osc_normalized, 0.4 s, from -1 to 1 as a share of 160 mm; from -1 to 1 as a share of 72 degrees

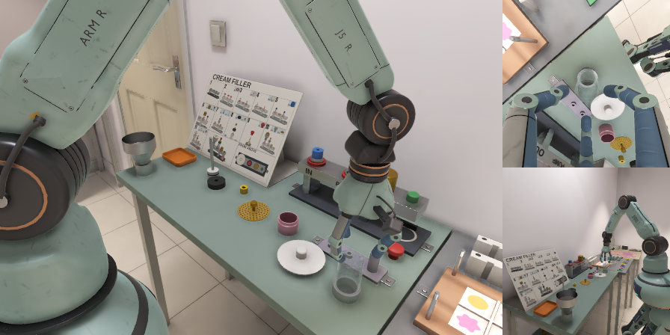R 260 -372 118, 1 -1 -100, -3 100 -1, 60, tips 0 -38 147, 33 19 146, -33 19 147. Base. Camera -219 -379 519, 81 35 -48, 40 -92 0

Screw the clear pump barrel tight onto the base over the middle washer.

[-0.018, 0.005, -0.026, 0.000, 0.000, 0.000, 0.16, 0.000, 0.000, 0.000, 0.000, 0.000, 0.000, 0.000, 0.000, 0.000, 0.000, 0.000, 0.000]
